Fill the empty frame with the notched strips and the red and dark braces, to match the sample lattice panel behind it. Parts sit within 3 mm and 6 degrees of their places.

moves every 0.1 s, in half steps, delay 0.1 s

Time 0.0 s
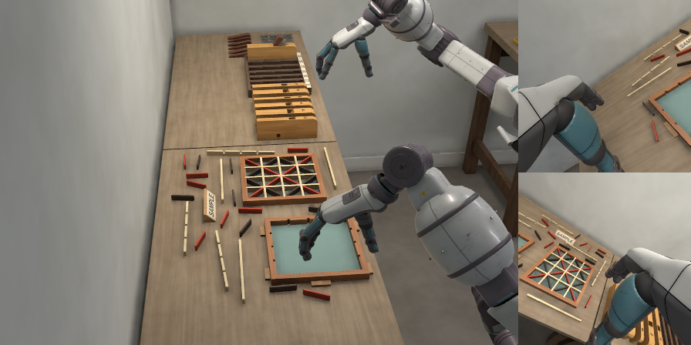C534 R562703685501600500400501497119t521486652i530630654m506630655e651711757 L540719504499600500600501504119t522514652i530370654m506370654e638728439

hold
B505497501
B516491504
B530482507
B541476510
B544474510
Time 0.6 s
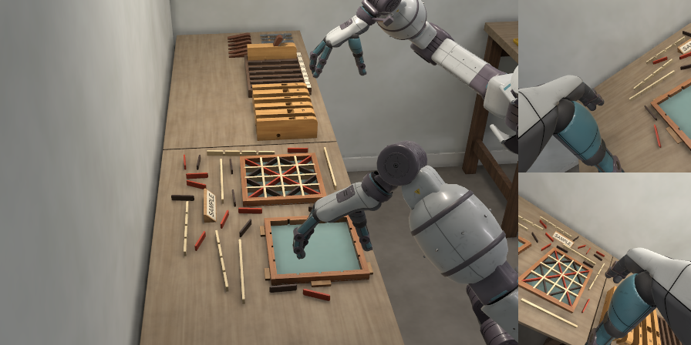C534 R554701686500600500400500496119t521486652i530630654m506630655e644711760 L535719505498600501600502506119t522514652i530370654m506370654e634728441

B539477509
B526484506
hold
hold
hold
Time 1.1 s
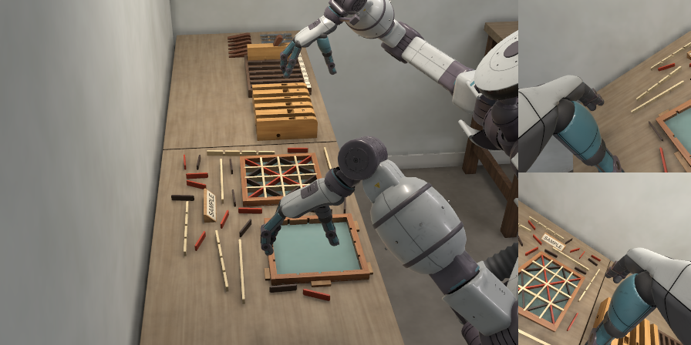C534 R535703691501600499400501493119t521486652i530630654m506630655e623711767 L520720509500600500600500508119t522514652i530370654m506370654e621728448

hold
hold
hold
hold
hold
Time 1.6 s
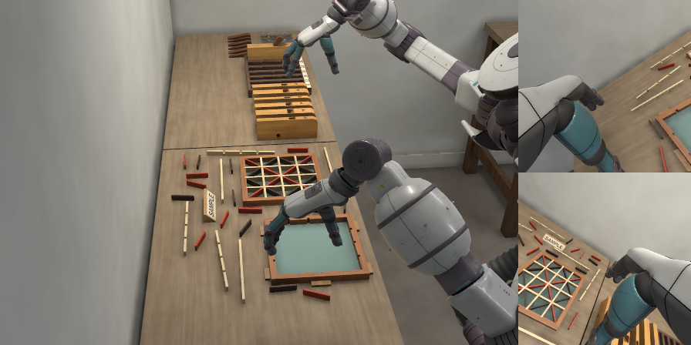C534 R536703691501600500400501493119t521486652i530630654m506630655e624711766 L522720509499600500600501508119t522514652i530370654m506370654e622728448

hold
hold
hold
Li499500500m500503500
Li497500500m500524497
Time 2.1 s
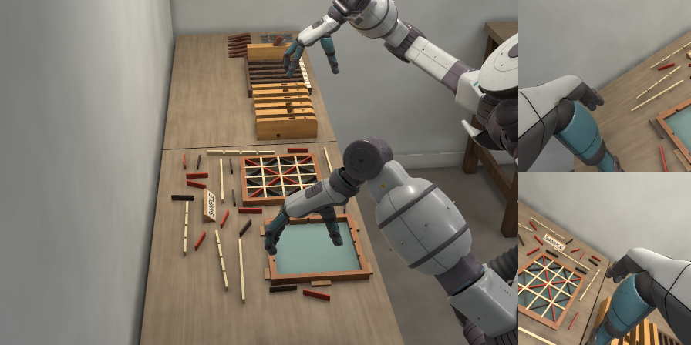C534 R537703691501600500400501493119t521486652i530630654m506630655e624711766 L522720509499600500600501508119t522514652i530370654m506370654e622728448

Li494500500m501558479
Li493500499m502567450
Lm502546446
Lm502517462
hold
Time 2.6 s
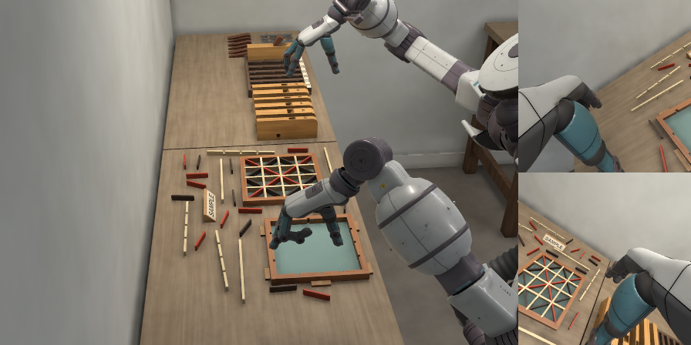C534 R537703691501600500400501493119t521486652i530630654m506630655e624711766 L522720509499600500600501508084t522514652i522374654m508444602e622728448

hold
hold
Ri499500500m500497500 Lm500500499
Ri497500500m500476497
Ri494500500m501442479
Ri493500499m502433450
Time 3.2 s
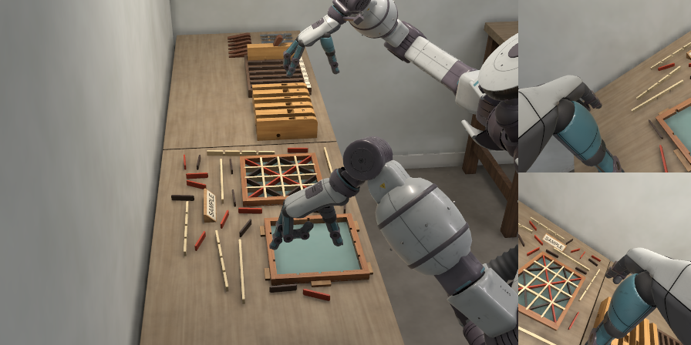C534 R537703691501600500400501493119t521486652i529630654m506623654e624711766 L522720509499600500600501508083t522514652i522374654m509445593e622728448

Rm502454446
Rm502483462
hold
hold
hold
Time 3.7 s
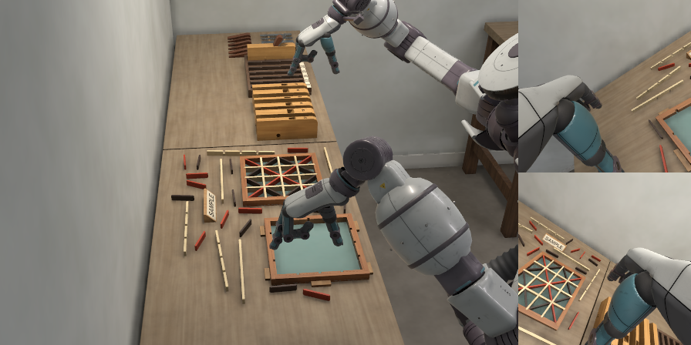C534 R537703691501600500400501493084t521486652i522626654m508555594e624711766 L522720509499600500600501508083t522514652i522374654m509445593e622728448

hold
R500502496498500498500m500500499
R499506490496498498500
R498510484492496497500
R498512480489496495500
R497514474485496494500
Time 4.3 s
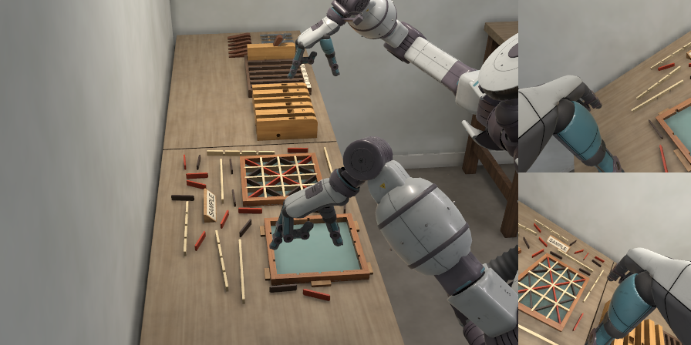C534 R537704688502600496400502492084t521486652i522626654m509555593e623712766 L522720509499600500600501508083t522514652i522374654m509445593e622728448

R498518466483494492500e502500502
R498520462479494490500
R499520456475494489500
R500522452470494487500
R500520448468494486500e502506502
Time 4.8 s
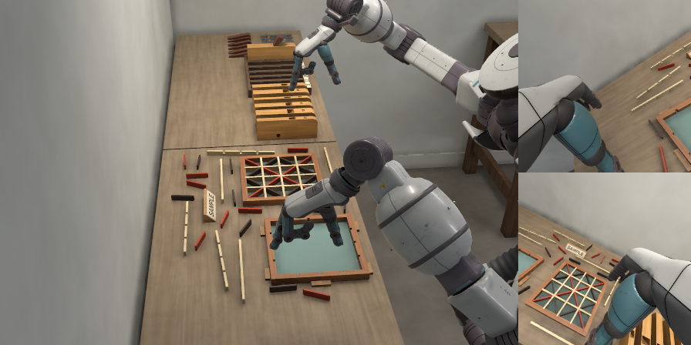C534 R537708678511597479401508486084t521486652i522626654m509555593e623713766 L522719509499600500600501508083t522514652i522374654m509445593e622728448

R500518444464496484500e504504502
R501512439460496481500e502508502
R503510439455498479500e502514502
R501506439453500475500e502514502
R497498442449504474500e504512502
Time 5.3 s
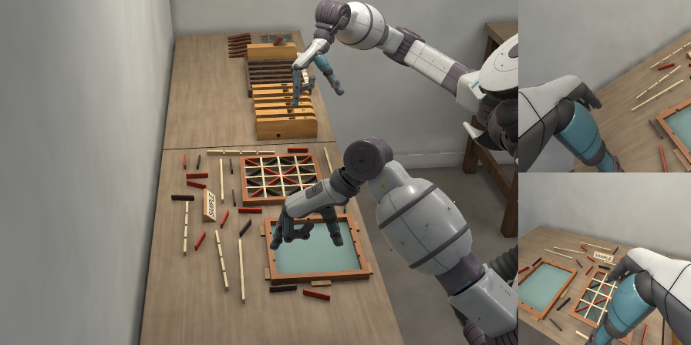C534 R538711662527582450404518478084t521486652i522625654m509555593e622715766 L522720509499600500600501508083t522514652i522374654m509445593e622728448

R493490442446506470500e504510502
R488488449444510466500e500518500
R479482456442512464500e498518498
R470478465439516461500e504518502
R459474475439520457500e504514502
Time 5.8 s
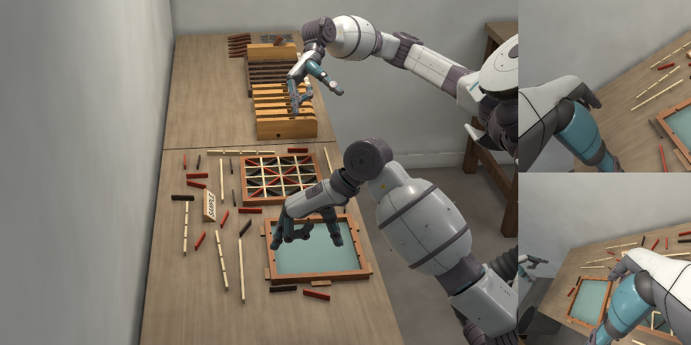C534 R535706647540541418410533473084t521486652i522625654m509555593e622719766 L522720509499600500600501508083t522514652i522374654m509445593e622728448

R446476488438524453500e504518502
R432480502438528451500e504520502
R417486518437532447500e502518500
R405500533437536443500e508520503
R393516549437540439500e508520503
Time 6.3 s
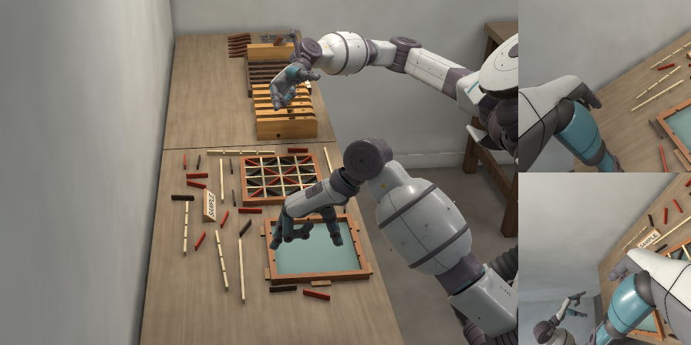C534 R518699646522478405422555469084t521486652i522625654m509555593e622723766 L522720509499600500600501508083t522514652i522374654m509445593e622728448

R387534563438542437500e506522501
R384548574440544436500e502518500
R386554574443544438500e496514496
R393554565447540440500e487510493
R403548547449538443500e474506487
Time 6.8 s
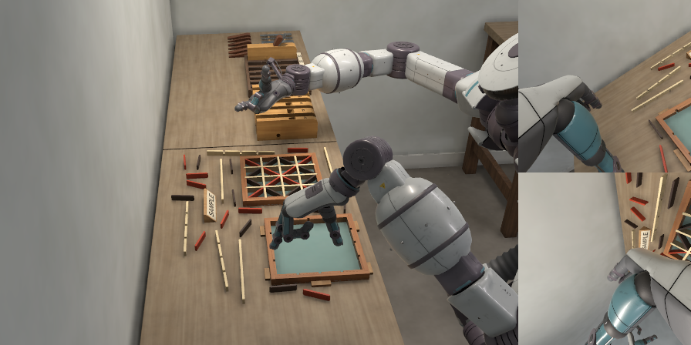C534 R487707664467436430445573460084t521486652i522625654m509555593e622727765 L522719509499600500600501508083t522514652i522374654m509445593e622728448

R413542532451534445500e468504484
R421544517455532445500
R429554510457530445500
R438566505461528442500e457494477
R446574502463528438500e459494477
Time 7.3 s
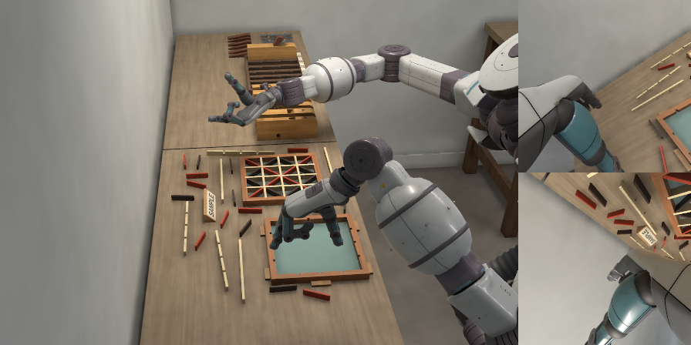C534 R465720672423443471467575442084t521486652i522625654m509555593e614729761 L522719509499600500600501508083t522514652i522374654m509445593e622728448

R454576503462528436500e459486477
R462572506458528436500e459484475
R467566512454528435500e459480475
R475556511450530433500
R485550506450530435500
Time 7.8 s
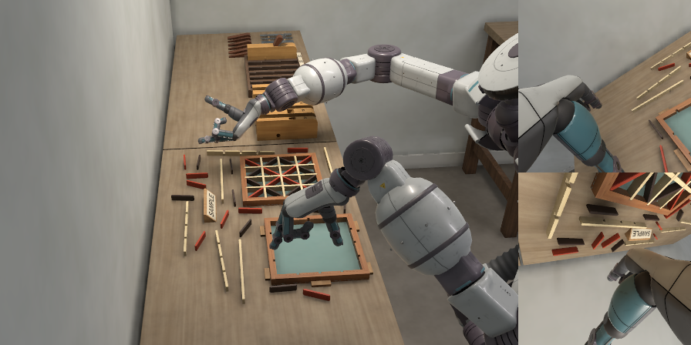C534 R454740676401490506489561422084t521486652i522625654m509555593e604726755 L522720509499600500600501508083t522514652i522374654m509445593e622728448

R496544498452530437500e465480474
R507540489454528437500e463476472
R516528480455526439500e469474475
R525526469457522439500e467478474
R530514464461520440500e469478473
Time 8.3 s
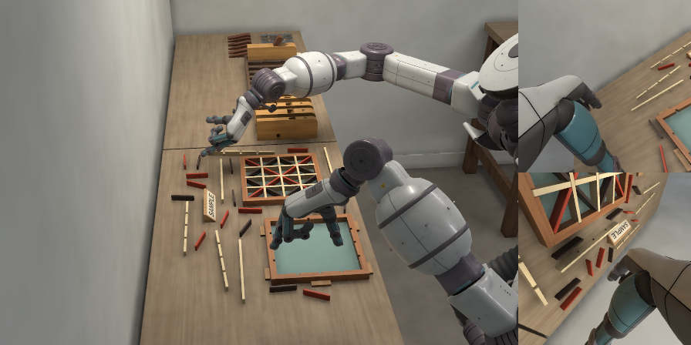C534 R455753674415548521492529405084t521486652i522625654m509555593e596722749 L522720509499600500600501508083t522514652i522374654m509445593e622728448

R538510459463518442500e469480473
R541498457466518446500e475478477
R545490455470516447500e477480476
R547482454472512449500e479480478
R548476460474510451500e477480478
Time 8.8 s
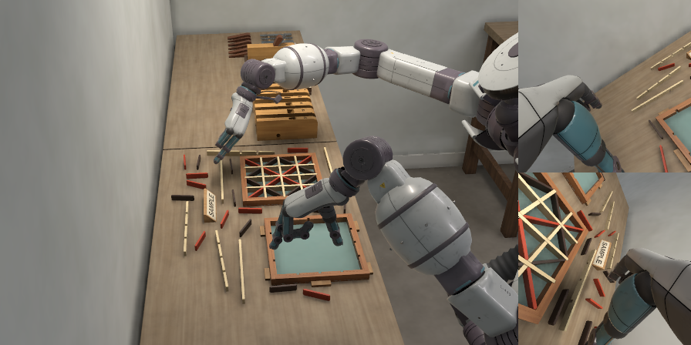C534 R467755663451587511485505401084t521486652i522625654m509555593e589716743 L522719509499600500600501508083t522514652i522374654m509445593e622728448

R545472475478508452500e482484482
R542466497483506456500e486484485
R535466524488504463500
R528472551493502473500
R522482570498500480500
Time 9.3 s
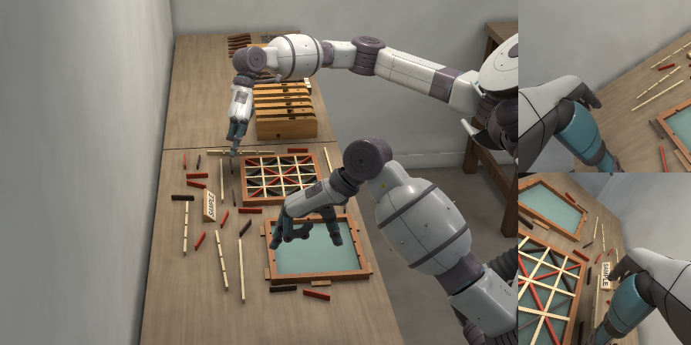C534 R480747661486599498479496402084t521486652i522625654m509555593e586712739 L522719509499600500600501508083t522514652i522374654m509445593e622728448

R517486577500498486500
R515490577503496490500
R514492571503496492500
R514492565503498494500
R512494553503498494500
